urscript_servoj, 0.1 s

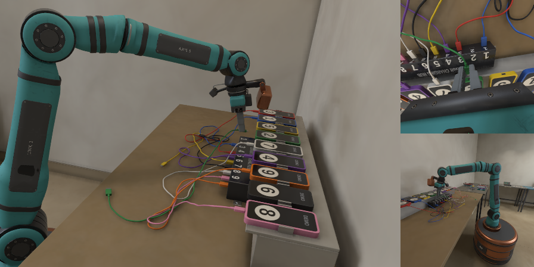R joints -22 6 95 -9 66 36, 732 236 126, 26 -5 -96, 19 98 0, 11. Camera 495 -807 513, 8 92 -37, 99 -5 10
servoj([-0.3838, 0.1122, 1.6512, -0.1590, 1.1553, 0.6281])
rq_move(228)

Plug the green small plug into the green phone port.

servoj([-0.3767, 0.1360, 1.6372, -0.1736, 1.1468, 0.6806])
rq_move(255)
